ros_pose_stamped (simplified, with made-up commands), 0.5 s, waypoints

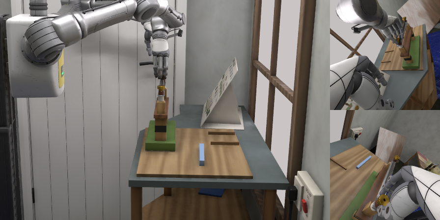R 533 133 255, 0 0 -100, -18 -98 0, 21, tips 16 33 134, 25 70 135, 6 70 135, -11 66 132. L 525 401 305, 0 0 -100, -50 87 0, 20, tips 14 -26 134, 16 -76 135, 7 -47 80, -11 -43 71. Camera 232 -1849 609, 15 96 -25, 99 -15 1
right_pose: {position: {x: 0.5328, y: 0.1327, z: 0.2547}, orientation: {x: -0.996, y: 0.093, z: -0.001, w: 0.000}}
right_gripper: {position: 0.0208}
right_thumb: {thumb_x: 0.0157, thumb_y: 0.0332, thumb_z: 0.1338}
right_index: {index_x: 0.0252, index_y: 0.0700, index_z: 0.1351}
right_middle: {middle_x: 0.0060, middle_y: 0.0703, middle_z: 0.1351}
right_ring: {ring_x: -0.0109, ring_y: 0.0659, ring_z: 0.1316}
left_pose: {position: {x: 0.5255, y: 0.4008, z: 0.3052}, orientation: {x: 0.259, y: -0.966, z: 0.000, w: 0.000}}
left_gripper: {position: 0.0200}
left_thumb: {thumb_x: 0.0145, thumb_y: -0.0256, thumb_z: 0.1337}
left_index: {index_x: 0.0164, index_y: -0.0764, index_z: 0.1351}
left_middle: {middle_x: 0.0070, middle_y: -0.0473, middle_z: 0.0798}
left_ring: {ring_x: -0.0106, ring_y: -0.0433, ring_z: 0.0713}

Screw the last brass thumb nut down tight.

right_pose: {position: {x: 0.5325, y: 0.1330, z: 0.2545}, orientation: {x: -0.994, y: 0.110, z: -0.001, w: 0.001}}
right_gripper: {position: 0.0255}
right_thumb: {thumb_x: 0.0154, thumb_y: 0.0303, thumb_z: 0.1343}
right_index: {index_x: 0.0254, index_y: 0.0726, index_z: 0.1353}
right_middle: {middle_x: 0.0060, middle_y: 0.0728, middle_z: 0.1354}
right_ring: {ring_x: -0.0109, ring_y: 0.0680, ring_z: 0.1316}
left_pose: {position: {x: 0.5251, y: 0.4010, z: 0.3053}, orientation: {x: 0.259, y: -0.966, z: 0.001, w: 0.000}}
left_gripper: {position: 0.0203}
left_thumb: {thumb_x: 0.0147, thumb_y: -0.0262, thumb_z: 0.1338}
left_index: {index_x: 0.0162, index_y: -0.0760, index_z: 0.1350}
left_middle: {middle_x: 0.0069, middle_y: -0.0474, middle_z: 0.0800}
left_ring: {ring_x: -0.0107, ring_y: -0.0433, ring_z: 0.0714}
